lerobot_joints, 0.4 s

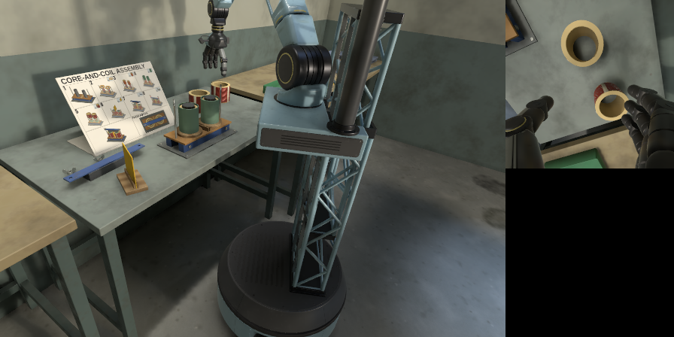R joints 58 40 2 91 -1 50 -4, 460 -610 987, 0 0 -100, 62 -79 0, 128, tips 0 -77 176, 30 74 178, 0 74 179, -30 74 178. Torso joints 532. Base. Camera 137 994 1394, 4 -85 -53, -99 -10 8
{"j1.pos": 58.2, "j2.pos": 39.5, "j3.pos": 1.9, "j4.pos": 90.8, "j5.pos": -1.2, "j6.pos": 49.7, "j7.pos": -4.0, "grip.pos": 84, "thumb_x.pos": 0.0, "thumb_y.pos": -77.2, "thumb_z.pos": 175.8, "index_x.pos": 30.3, "index_y.pos": 74.4, "index_z.pos": 178.2, "middle_x.pos": 0.0, "middle_y.pos": 74.4, "middle_z.pos": 178.6, "ring_x.pos": -30.3, "ring_y.pos": 74.0, "ring_z.pos": 178.3, "t1.pos": 532.5, "forward.pos": 0.0, "left.pos": 0.0, "turn_left.pos": 0.0}

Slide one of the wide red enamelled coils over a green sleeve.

{"j1.pos": 61.2, "j2.pos": 49.4, "j3.pos": 1.4, "j4.pos": 78.2, "j5.pos": -1.0, "j6.pos": 51.9, "j7.pos": -7.9, "grip.pos": 84, "thumb_x.pos": 0.0, "thumb_y.pos": -77.5, "thumb_z.pos": 175.7, "index_x.pos": 30.3, "index_y.pos": 74.9, "index_z.pos": 178.1, "middle_x.pos": 0.0, "middle_y.pos": 74.2, "middle_z.pos": 178.6, "ring_x.pos": -30.3, "ring_y.pos": 74.3, "ring_z.pos": 178.3, "t1.pos": 532.5, "forward.pos": 0.0, "left.pos": 0.0, "turn_left.pos": 0.0}
